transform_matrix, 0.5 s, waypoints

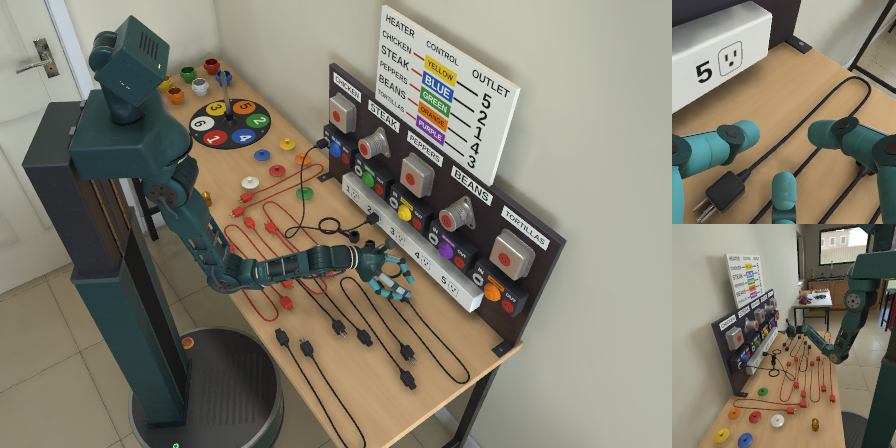R 627 -87 101, 77 -38 -51, -56 -78 -27, 40, tips 0 -28 152, 24 14 152, -25 14 152. Base. Camera 362 -954 1308, 6 68 -73, 100 -8 1
matrix: 0.300 -0.563 0.770 0.627 -0.493 -0.783 -0.380 -0.087 0.817 -0.266 -0.512 0.101; gripper: 0.040; thumb: 0.000 -0.028 0.152; index: 0.024 0.014 0.152; middle: -0.025 0.014 0.152
base: 0.000 0.000 0.000

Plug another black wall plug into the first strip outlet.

matrix: 0.587 -0.675 0.447 0.636 -0.227 -0.667 -0.710 -0.166 0.777 0.315 -0.545 0.071; gripper: 0.041; index: 0.024 0.014 0.153; middle: -0.024 0.014 0.153
base: 0.000 0.000 -0.001
